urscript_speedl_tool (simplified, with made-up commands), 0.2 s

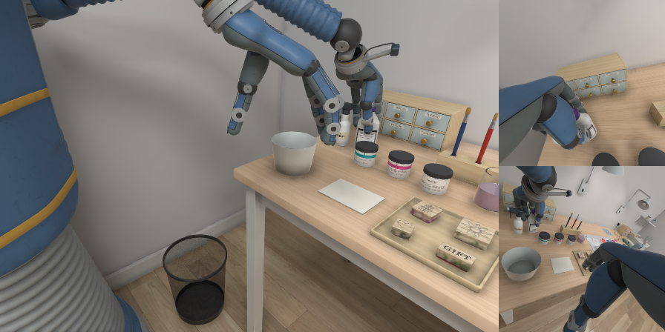R 61 216 589, 0 100 0, 100 0 -8, 154, tips 26 -17 196, 37 167 199, 7 168 200, -22 168 194. L 389 333 941, 17 98 -10, -50 0 -87, 34, tips 26 -41 198, 37 -102 200, 7 -101 199, -22 -96 194. Camera 1186, 0 46 89, 100 0 0

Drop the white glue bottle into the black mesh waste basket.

right: speedl(in_tool([0.000, 0.000, 0.000, 0.00, 0.00, 0.00]), a=5)
right: rq_move(0)
right: set_thumb([0.000, 0.000, 0.000])
right: set_index([0.000, 0.000, 0.000])
right: set_middle([0.000, 0.000, 0.000])
right: set_ring([0.000, 0.000, 0.000])
left: speedl(in_tool([0.013, -0.008, -0.060, 0.00, 0.00, 0.00]), a=5)
left: rq_move(223)
left: set_thumb([0.000, 0.000, 0.000])
left: set_index([0.000, 0.000, 0.000])
left: set_middle([0.000, 0.000, 0.000])
left: set_ring([0.000, 0.000, 0.000])
